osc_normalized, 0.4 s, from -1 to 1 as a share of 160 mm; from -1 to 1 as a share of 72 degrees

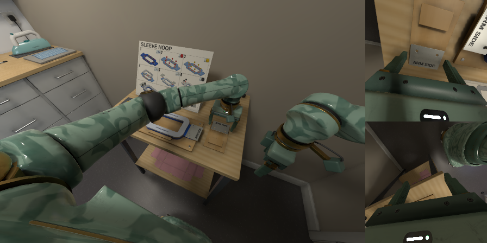R 416 -146 90, 0 0 -100, -96 28 0, 88. L 567 12 32, 0 0 -100, 2 100 0, 92. Base. Head 23 48. Camera 158 31 472, 61 26 -75, 40 -92 0

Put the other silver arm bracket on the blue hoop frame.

[0.000, 0.000, 0.000, 0.000, 0.000, 0.000, -0.60, -0.003, -0.001, -0.036, 0.000, 0.000, 0.000, -0.68, 0.000, 0.000, 0.000, 0.000, 0.000]
